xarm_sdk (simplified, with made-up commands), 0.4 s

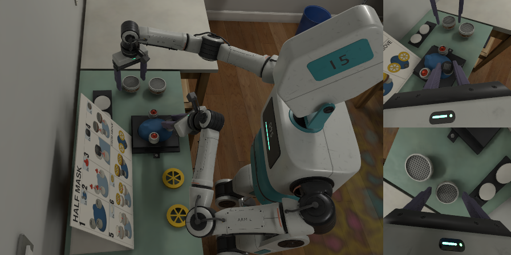R 603 -381 893, 0 0 -100, 80 61 0, 100. L 437 -168 936, 47 -47 -75, -71 -71 0, 38. Camera 480 571 1975, -10 -57 -82, -99 -1 13
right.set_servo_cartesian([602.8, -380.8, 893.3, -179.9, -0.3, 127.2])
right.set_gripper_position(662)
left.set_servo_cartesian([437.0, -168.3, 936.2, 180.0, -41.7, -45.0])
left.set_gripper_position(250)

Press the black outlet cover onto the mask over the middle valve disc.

right.set_servo_cartesian([603.1, -380.6, 879.2, -180.2, 0.2, 127.3])
right.set_gripper_position(456)
left.set_servo_cartesian([435.9, -167.7, 930.9, 180.1, -41.8, -45.1])
left.set_gripper_position(362)
